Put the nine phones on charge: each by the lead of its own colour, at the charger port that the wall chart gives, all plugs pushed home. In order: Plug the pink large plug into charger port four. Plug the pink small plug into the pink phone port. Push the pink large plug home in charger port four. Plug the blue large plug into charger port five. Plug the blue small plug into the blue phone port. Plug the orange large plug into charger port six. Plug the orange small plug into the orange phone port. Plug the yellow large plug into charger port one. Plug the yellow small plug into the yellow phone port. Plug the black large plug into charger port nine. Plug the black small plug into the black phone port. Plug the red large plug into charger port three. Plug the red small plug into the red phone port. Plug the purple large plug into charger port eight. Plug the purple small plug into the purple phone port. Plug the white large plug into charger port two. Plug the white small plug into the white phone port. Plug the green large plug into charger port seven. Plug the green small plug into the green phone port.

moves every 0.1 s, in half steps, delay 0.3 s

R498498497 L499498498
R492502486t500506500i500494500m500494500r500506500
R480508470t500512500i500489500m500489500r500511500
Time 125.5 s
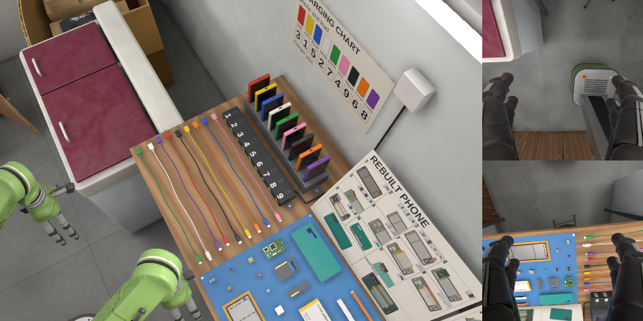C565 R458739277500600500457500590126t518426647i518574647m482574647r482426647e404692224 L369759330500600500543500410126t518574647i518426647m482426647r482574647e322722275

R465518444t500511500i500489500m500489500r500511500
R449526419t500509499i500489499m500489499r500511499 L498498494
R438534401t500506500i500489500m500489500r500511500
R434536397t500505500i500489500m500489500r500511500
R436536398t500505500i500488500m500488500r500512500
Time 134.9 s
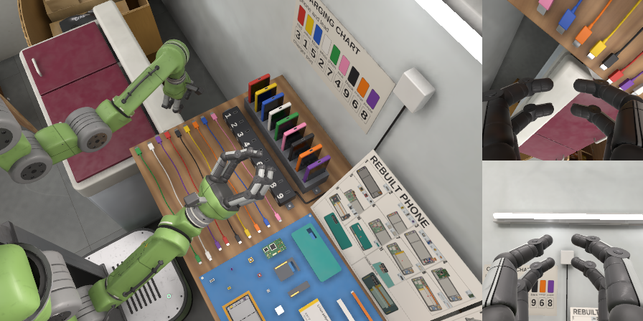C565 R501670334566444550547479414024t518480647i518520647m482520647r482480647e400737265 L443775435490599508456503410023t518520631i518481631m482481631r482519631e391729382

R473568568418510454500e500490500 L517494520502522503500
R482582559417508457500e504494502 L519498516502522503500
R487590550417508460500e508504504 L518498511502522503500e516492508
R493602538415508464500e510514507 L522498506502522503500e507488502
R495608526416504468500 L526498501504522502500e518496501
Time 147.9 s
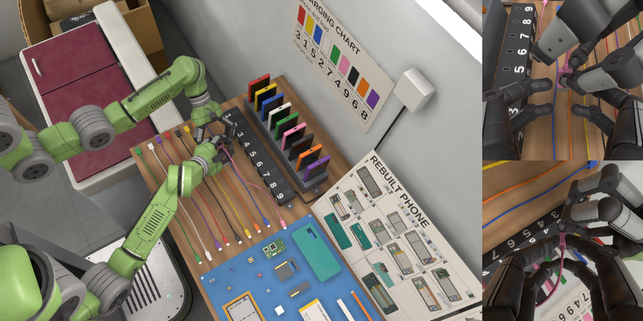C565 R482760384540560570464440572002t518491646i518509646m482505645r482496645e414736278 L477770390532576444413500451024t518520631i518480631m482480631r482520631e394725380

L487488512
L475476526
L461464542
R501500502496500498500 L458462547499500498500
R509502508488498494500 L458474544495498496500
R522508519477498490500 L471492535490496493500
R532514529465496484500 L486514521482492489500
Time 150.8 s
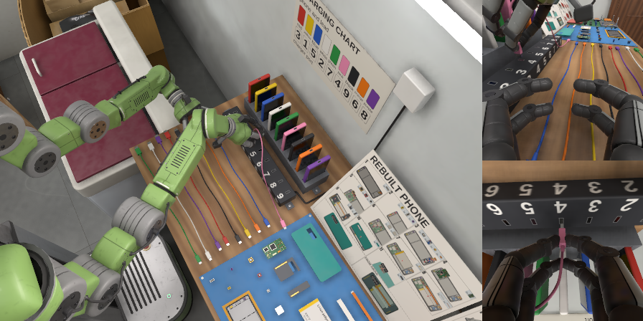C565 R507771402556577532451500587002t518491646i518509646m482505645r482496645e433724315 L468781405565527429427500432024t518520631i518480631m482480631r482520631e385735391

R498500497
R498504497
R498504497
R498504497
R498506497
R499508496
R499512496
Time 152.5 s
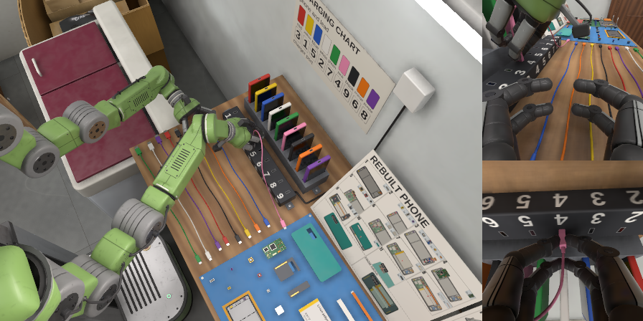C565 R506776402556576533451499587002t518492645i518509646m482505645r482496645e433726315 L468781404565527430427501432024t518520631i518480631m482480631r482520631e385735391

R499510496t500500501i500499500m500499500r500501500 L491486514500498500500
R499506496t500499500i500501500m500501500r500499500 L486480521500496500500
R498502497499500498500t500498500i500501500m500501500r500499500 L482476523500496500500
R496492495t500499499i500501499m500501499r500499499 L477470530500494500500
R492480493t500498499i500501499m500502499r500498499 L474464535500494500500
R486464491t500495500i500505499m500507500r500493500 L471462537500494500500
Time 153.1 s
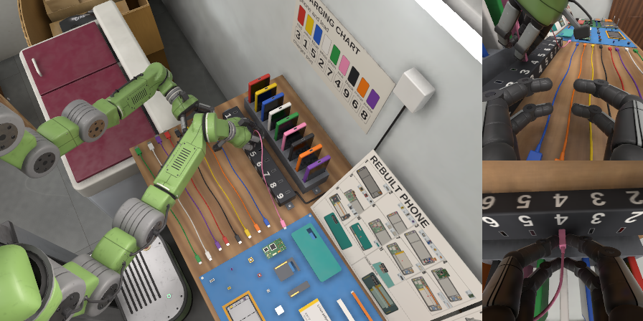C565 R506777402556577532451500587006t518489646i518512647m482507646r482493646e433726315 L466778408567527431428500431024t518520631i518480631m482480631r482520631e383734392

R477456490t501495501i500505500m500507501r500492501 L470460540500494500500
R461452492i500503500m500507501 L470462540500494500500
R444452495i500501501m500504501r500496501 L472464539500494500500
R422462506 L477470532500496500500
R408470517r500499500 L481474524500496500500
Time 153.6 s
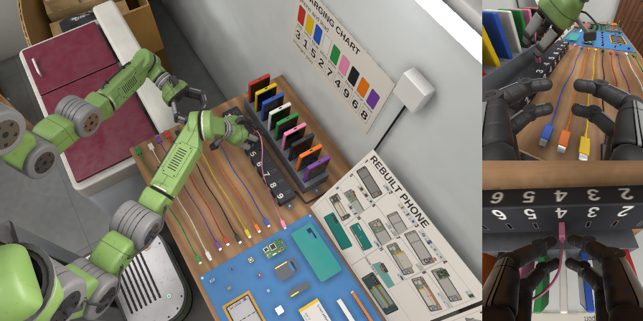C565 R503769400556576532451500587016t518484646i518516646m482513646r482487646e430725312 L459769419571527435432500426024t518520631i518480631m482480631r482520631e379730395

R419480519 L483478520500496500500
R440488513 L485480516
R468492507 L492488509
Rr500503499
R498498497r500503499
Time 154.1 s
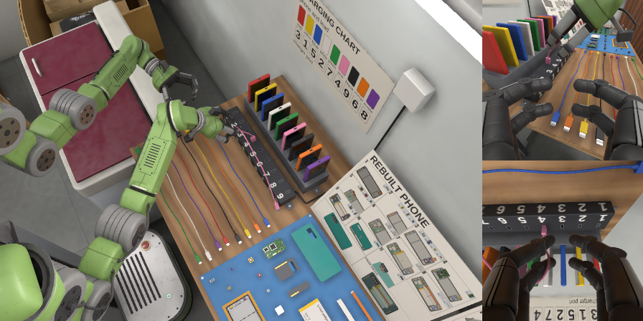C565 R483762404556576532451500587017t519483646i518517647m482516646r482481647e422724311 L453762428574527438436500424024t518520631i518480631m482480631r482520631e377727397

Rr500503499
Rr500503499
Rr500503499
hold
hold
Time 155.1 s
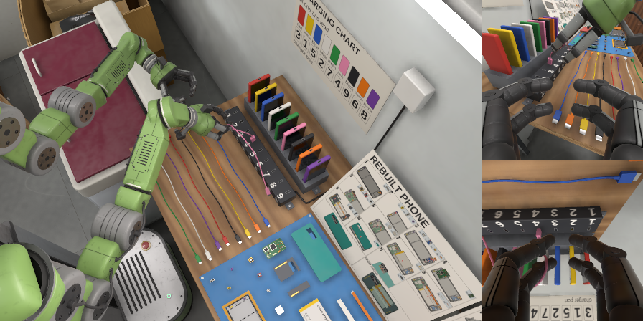C565 R480761404556576532451500587018t519483647i518517647m482516646r482483647e421724311 L453762429573527438435500424024t518520631i518480631m482480631r482520631e377726398

Rt500456496i500545496m500546496r500455496
Rt500473495
Rt500488496i500514496m500514496
hold
hold
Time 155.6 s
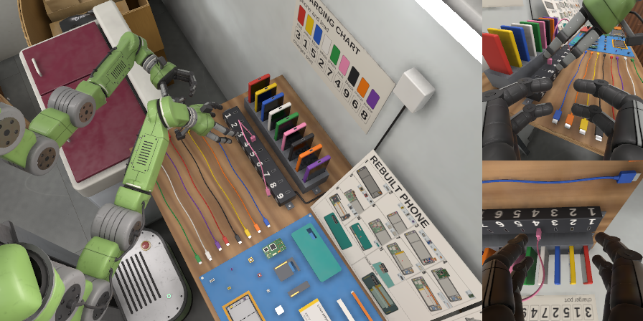C565 R480761404556576532451500587117t519432649i518565649m482566649r482434649e421724311 L453762428573527438435500424024t518520631i518480631m482480631r482520631e377726398

Rr500499500
hold
hold
hold
hold
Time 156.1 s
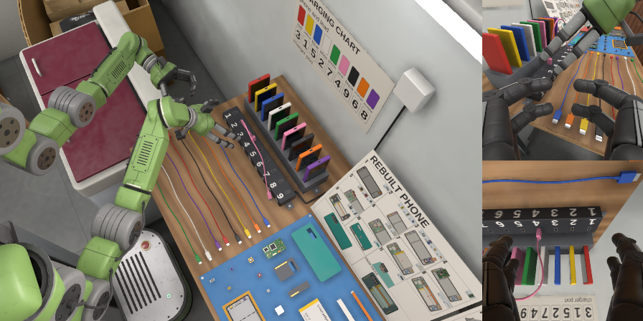C565 R480761404556576532451500587126t519425646i518574646m482574647r482426647e421724311 L453762428573527438435500424024t518520631i518480631m482480631r482520631e377726398

hold
hold
hold
hold
hold
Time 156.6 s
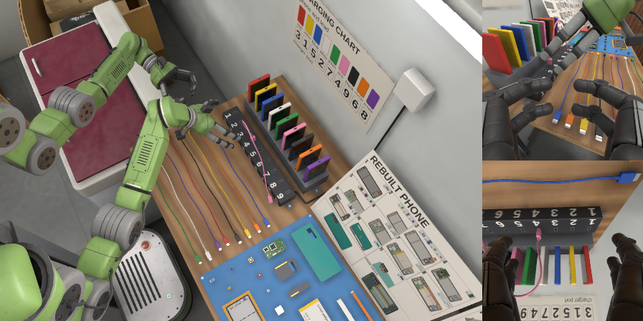C565 R480761404556576532451500587126t519425646i518574646m482574647r482426647e421724311 L453762428573527438435500424024t518520631i518480631m482480631r482520631e377726398

hold
R508490484501510502500t500505500i500496500m500496500r500504500 L493498490500504500500
R520480467502524503500t500511500i500490500m500490500r500509500 L484498482500510500500
R535472446501544504500t500513500i500488500m500488500r500511500 L470498470500518500500
R545468431502558506500t500511501i500488500m500489500r500511500 L463498461500526500500e502490506
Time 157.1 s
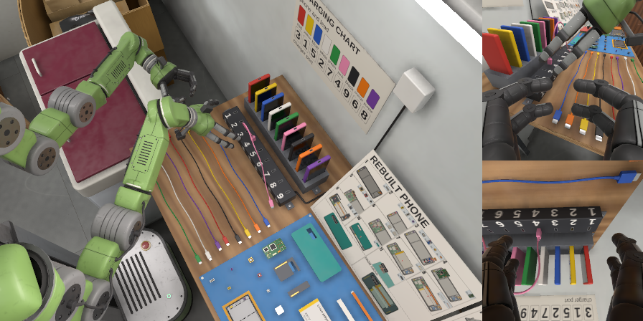C565 R480761404556576531452500588126t519425646i518574646m482574647r482426647e421724311 L453762428573527438435500424024t518520631i518480631m482480631r482520631e377726398

R553472420503566508500t500507501i500488500m500489500r500511500 L466498465500524500500e504496505
R556484415503570508500t500505500i500488500m500489500r500511500 L476498475500518500500e505500504
R558490414502572509500t500504500i500488500m500489500r500511500 L486498485500510500500
R558494414500572507500t500505499i500488498m500489499r500511499 L497498492
R558504414500572507500t500507500i500488494m500488495r500511497
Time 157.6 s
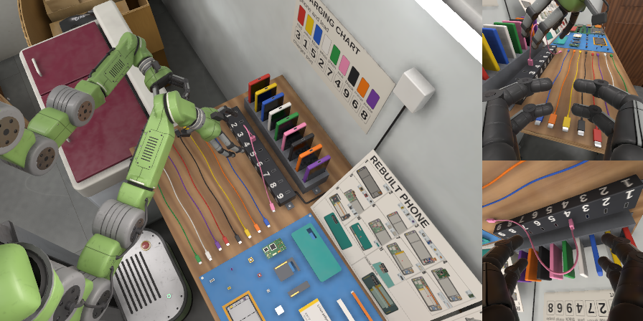C565 R492755387561579505497496600099t519442647i518556647m482557647r482443647e426717313 L445762421562527426423500436024t518520631i518480631m482480631r482520631e377725398

R558516414502572509500t500508500i500488488m500488490r500511491
R558526414503570508500t500509499i500488486m500487485r500513485e561482514
R558534414503570508500t500509496i500489490m500489489r500512487
R558540414503568508500t500509492i500489495m500490493r500511492
R555536421502564506500t500509489i500490498m500490498r500510497
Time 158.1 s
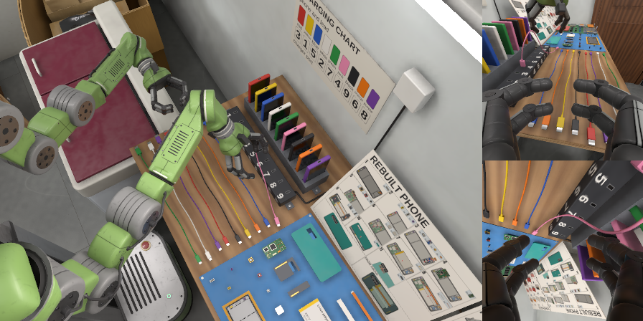C565 R507756364546584470559496581069t519451647i518536638m482538640r482461641e439709317 L444762420560527425422500438024t518520631i518480631m482480631r482520631e377725398

R542532436502552506500t500512488i500494499m500489499r500510499
R528522454502536503500t500511492i500495500m500495500r500505500
R512510476501516502500t500508495i500495500m500495500r500505500
Rt500506498r500504500
R498496497502500499500t500505500
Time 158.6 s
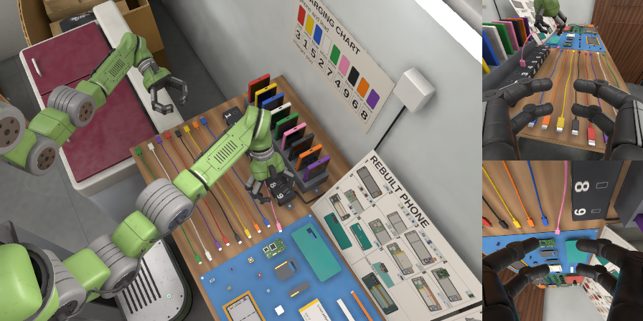C565 R520766344518586453593500537039t519468633i518523631m482522631r482477631e456702318 L444762420560527425422500438024t518520631i518480631m482480631r482520631e377725398

Rt500507500
Rt500506500
R499502496t500505500i500499500m500499500
R502512483t500502499i500495498m500495498r500505498e502518493
R504524469503502500500t500501500i500499500m500499500r500501500
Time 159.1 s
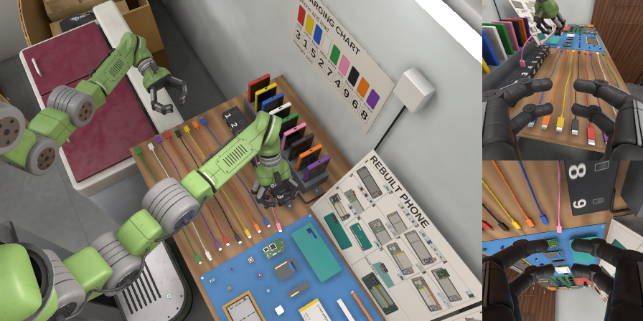C565 R521767342516587453595500532024t519479631i518518631m482518631r482482631e456702318 L444762420560527424422500438024t518520631i518480631m482480631r482520631e377725398

R506536458t500501500
R508542451503502500500i500502501r500498501
R507546447504502502500
R507544447504502502500m500501500
R507542450503502500500
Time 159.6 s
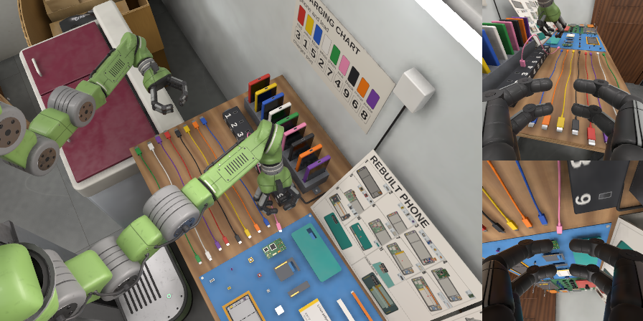C565 R522773336515587454595500531018t519482631i518516630m482517630r482484630e456709312 L444762420560527424421500438024t518520631i518480631m482480631r482520631e377726398

R506542455503502500500
R506536468503502500500
R501530482
R497522492
R493518498
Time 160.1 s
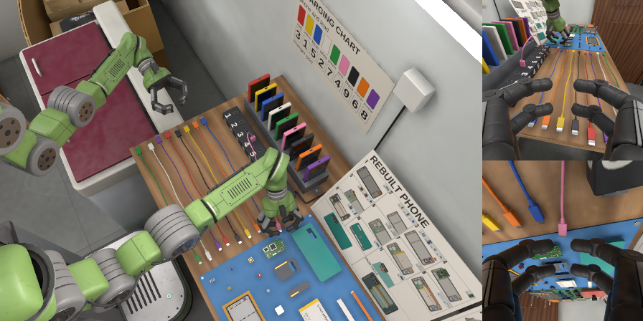C565 R525785324513589456596501529019t519483631i518517631m482518631r482483631e455716305 L444762420560527424421500438024t518520631i518480631m482480631r482520631e377726398

R489510496
R482504493
R481500492 L498498497
R483502490
R491504494
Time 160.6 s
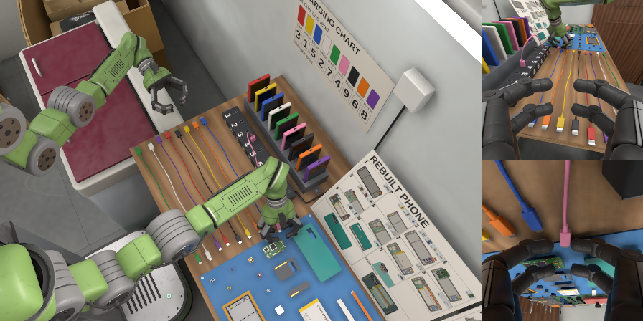C565 R523790322513589456596500529019t519483631i518517631m482518631r482483631e454719304 L444762420560527424421500438024t518520631i518480631m482480631r482520631e377726398

R498506497
hold
hold
Ri500501501
hold
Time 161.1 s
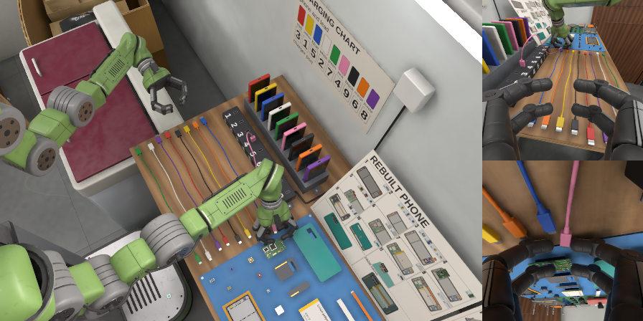C565 R521791322513589457596500529018t519483630i518517630m482518631r482483631e452720303 L444762420560527424422500438024t518520631i518480631m482480631r482520631e377726398

Ri500502501 Lt500506506i500494506m500494506r500506506
Rt500499501 Lt500521515i500477515m500477515r500523515
Ri500502502 Lt500540516i500458516m500458516r500542516
Rt499499501 Lt500543510i500454509m500454509r500546509
hold
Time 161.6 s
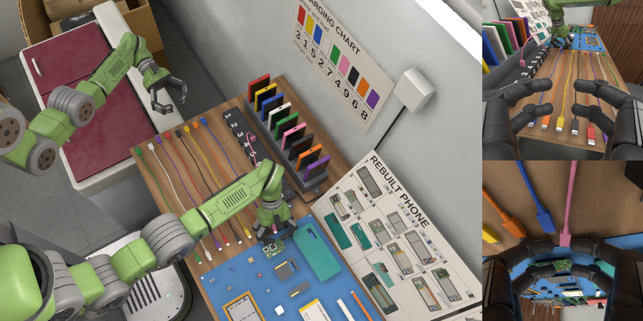C565 R521791322513589457596500529018t519483630i518517630m482518631r482483631e452720303 L444762420560527424421500438038t518527638i518473638m482473638r482527638e377726398

Lt500517498i500484498m500483498r500516498
Rt500499501i500503502 Lm500494499r500506499
hold
Rt500502501i500499502m500497500r500503500 L501498494502502499500t500496500i500502500m500503500r500497500
Rt500505500i500496501m500495500r500505500 L504494482508508497500t500487500i500508500m500509500r500490500
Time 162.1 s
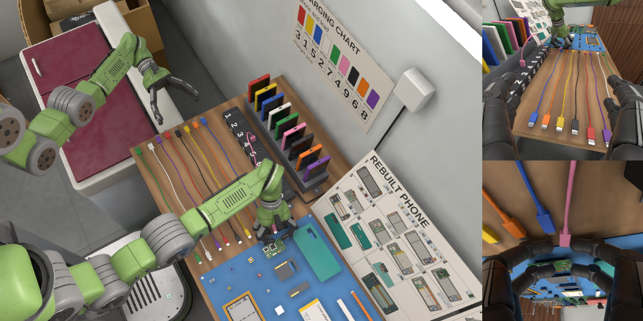C565 R521791322513589457596500529018t518483630i518517630m482518631r482483631e452720303 L444762420560527424422500438126t518571647i518427647m482427647r482572647e377726398

L510488467515514494500t500487500i500511500m500511500r500488500
Rt501504500i500495500m500495500r500505500 L521482459524516492500t500490500i500511500m500511500r500489500
Rt501503500i500495500m500495500r500505500 L531478454530518487500t500494500i500510500m500511500r500489500
Rt500498500i500501500m500495500r500505500 L535474451537520482500t500496500i500510500m500511500r500489500
Ri500501500m500495500r500505500 L540472447538520481500t500496500i500510500m500511500r500489500
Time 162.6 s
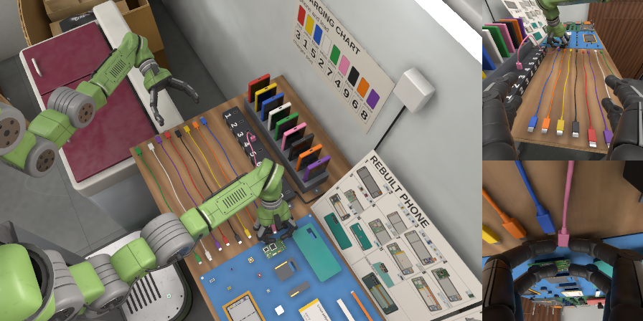C565 R521791322513589457596500529011t518487630i518514630m482513631r482487631e452720303 L445760416555531423418507444109t518561647i518436647m482436647r482563647e378725394

Rm500495500r500505500 L543472445541522481500t500495500i500510500m500511500r500489500
R498502497t500501500i500499500m500499499r500501499 L547472442542522479500t500493500i500511500m500511500r500489500
Rt500503499i500496498m500497497r500503497 L549470445542520479500t500492500i500511500m500511500r500489500
Rt500506498i500492497m500494495r500506495 L550472447542518479500t500492500i500511500m500511500r500488500
R498494497i500491496m500492495r500508495 L554472452540516477500t500492500i500511500m500512500r500488500
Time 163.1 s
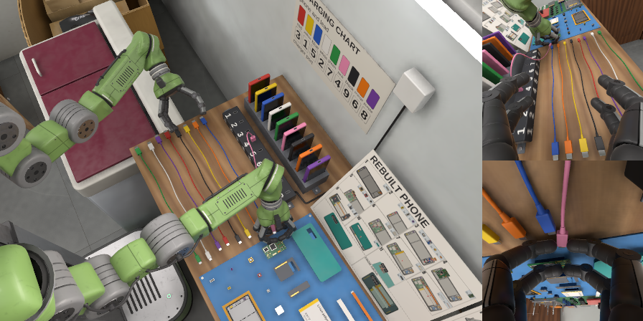C565 R521791322513589457596500529011t518486630i518513630m482507631r482493631e452720303 L456754402547550428413537468086t518553647i518451647m482452647r482547647e381728384

R499484498t500506498i500491496 L550472457540512477500t500492500i500512500m500512500r500488500
R499470498m500492496r500508496 L544472462542510476500t500492500i500512500m500512500r500488500
R497458502503500500500 L536472465543510477500t500489500i500513500m500513500r500488500
R489452518514498505500i500491495 L530472470542508479500t500488500i500508500m500506500r500494500
R481452534523496510500 L525472474542506479500t500488500i500506500m500506500r500495500
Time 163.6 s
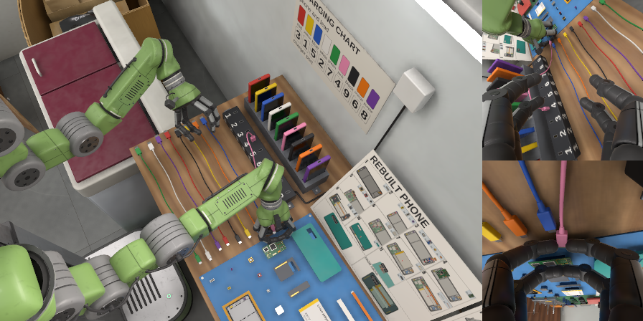C565 R521789322513589456596500529007t518488630i518511630m482506629r482494629e452719303 L470748390550566444420560500057t518541647i518467647m482469647r482530647e384732377

R474452552531494514500 L520472477542506479500t500488500i500504500
R469452566540492517500 L518474477543508480500t500497499i500508498m500508498r500493498
R465454574546492521500 L516474478543508480500t500498500i500502500m500501500r500499500
R465454574546490521500 L515474476543508480500t500497500
R465452574546490521500 L513474478544508482500i500498500
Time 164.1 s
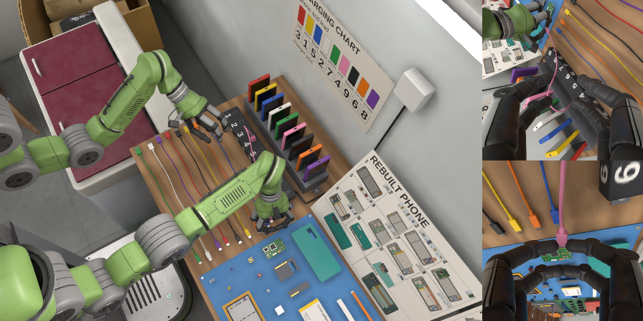C565 R517777331508596474594501533007t518488630i518512630m482506629r482494629e449713301 L478741384560573467434568532028t518523647i518479647m482479647r482521647e384736370

R465454574546492521500 L512476476542508483500i500499500m500499500r500501500
R464454572546492521500 L512482479540508483500
R461454572546490521500 L512488483535508486500
R461456572546490521500 L510496487527508490500
R463458568543492520500 L508500491521506492500
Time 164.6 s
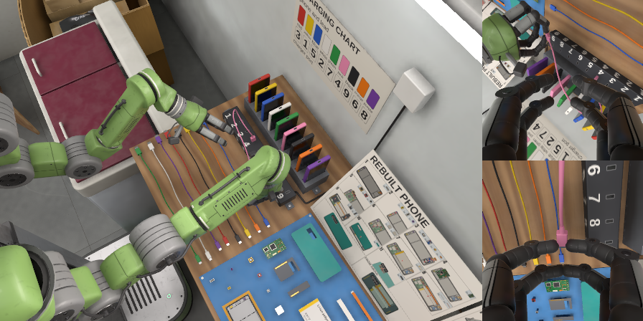C565 R507765352491598515591502542007t518488630i518512630m482506629r482494629e450707298 L483734379571570491449559563024t518520647i518480647m482480647r482520647e383741364

R471466552535494516500 L506506498514502495500
R479476536524496509500 L501508502508500497500
R489488518514498505500 L500508503
hold
R499498498501500502500
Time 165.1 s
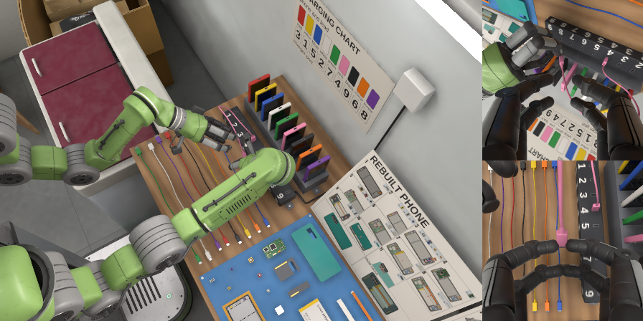C565 R498755369474585546587500549007t518488630i518512630m482506629r482494629e450705298 L486734377576565502457548576024t518520647i518480647m482480647r482520647e382744361

L497498500
hold
R497500500
hold
L496498501
